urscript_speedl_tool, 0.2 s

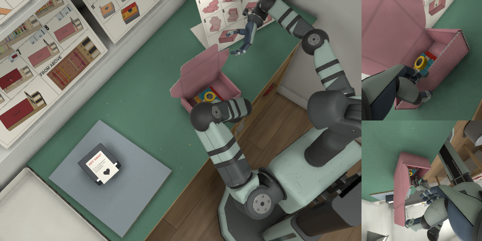R 155 1087 805, -93 0 -38, 29 63 -72, 60, tips 13 3 104, 18 76 105, 4 76 105, -11 76 102. L 102 1275 588, 0 100 0, 59 0 -81, 21, tips 12 -23 104, 18 -56 105, 3 -57 105, -11 -57 102. Base. Camera 2119, -4 92 40, 100 4 0

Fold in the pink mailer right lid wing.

speedl(in_tool([-0.002, 0.001, 0.009, 0.00, 0.00, 0.00]), a=5) # right
rq_move(63) # right
set_thumb([0.000, 0.000, 0.000]) # right
set_index([0.000, 0.000, 0.000]) # right
set_middle([0.000, 0.000, 0.000]) # right
set_ring([0.000, 0.000, 0.000]) # right
speedl(in_tool([0.000, 0.000, 0.000, 0.00, 0.00, 0.00]), a=5) # left
rq_move(191) # left
set_thumb([0.000, -0.008, 0.000]) # left
set_index([0.000, 0.008, 0.000]) # left
set_middle([0.000, 0.007, 0.000]) # left
set_ring([0.000, 0.007, 0.000]) # left
set_base([0.000, 0.000, 0.00])
